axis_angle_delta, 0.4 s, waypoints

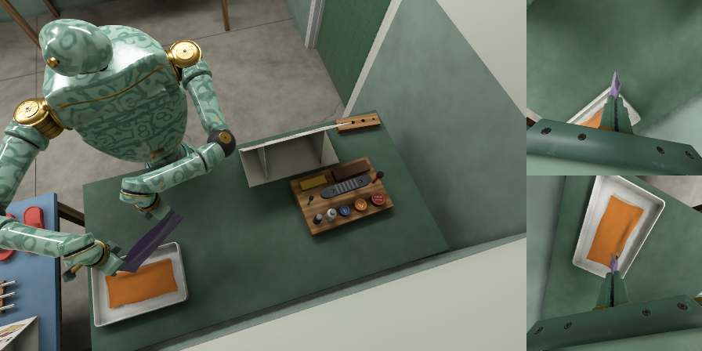R 519 -230 1042, 7 3 -100, -90 -43 -7, 2. L 441 -49 1048, 7 4 -100, 91 42 8, 2. Base. Camera 831 114 2000, -34 18 -92, 48 88 0

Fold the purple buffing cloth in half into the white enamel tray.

right position: 0.0 0.0 0.0; rotation: -0.36 -0.10 -0.93 0.1; gripper: 0.0
left position: 0.0 0.0 0.0; rotation: 0.27 -0.21 -0.94 0.1; gripper: 0.1
base: 0.3 -0.1 -12.8
